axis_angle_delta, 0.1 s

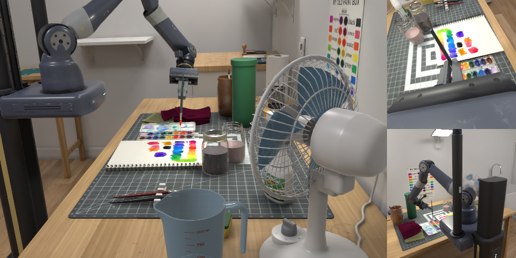R 473 106 164, -2 -78 -62, -99 -5 10, 7. Base. Camera 634 -1318 488, -8 95 -31, 100 7 -4

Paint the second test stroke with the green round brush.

position: -2.8 -2.7 1.8; rotation: -0.28 0.96 0.00 1.5; gripper: 0.0
